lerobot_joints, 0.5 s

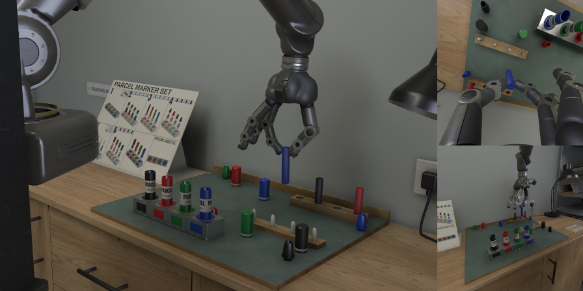R joints 38 39 0 93 -12 59 -137, 530 -354 200, 1 5 -100, 16 99 5, 12, tips 0 -18 176, 30 95 176, 0 17 178, -30 97 176. Torso joints 861. Base. Camera -653 -564 480, 93 29 -23, 31 -95 2
{"j1.pos": 38.2, "j2.pos": 38.5, "j3.pos": -0.2, "j4.pos": 92.6, "j5.pos": -11.8, "j6.pos": 58.6, "j7.pos": -137.2, "grip.pos": 8, "thumb_x.pos": 0.0, "thumb_y.pos": -17.8, "thumb_z.pos": 175.5, "index_x.pos": 30.3, "index_y.pos": 94.6, "index_z.pos": 176.1, "middle_x.pos": 0.0, "middle_y.pos": 17.1, "middle_z.pos": 177.8, "ring_x.pos": -30.3, "ring_y.pos": 96.8, "ring_z.pos": 175.5, "t1.pos": 860.8, "forward.pos": 0.0, "left.pos": 0.0, "turn_left.pos": 0.0}

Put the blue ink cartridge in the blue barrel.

{"j1.pos": 34.7, "j2.pos": 23.8, "j3.pos": -1.0, "j4.pos": 115.8, "j5.pos": -6.6, "j6.pos": 48.2, "j7.pos": -123.5, "grip.pos": 0, "thumb_x.pos": 0.0, "thumb_y.pos": 0.2, "thumb_z.pos": 167.3, "index_x.pos": 30.3, "index_y.pos": 94.3, "index_z.pos": 176.1, "middle_x.pos": 0.0, "middle_y.pos": -11.8, "middle_z.pos": 164.7, "ring_x.pos": -30.3, "ring_y.pos": 94.7, "ring_z.pos": 176.7, "t1.pos": 860.8, "forward.pos": 0.2, "left.pos": 0.0, "turn_left.pos": 0.0}
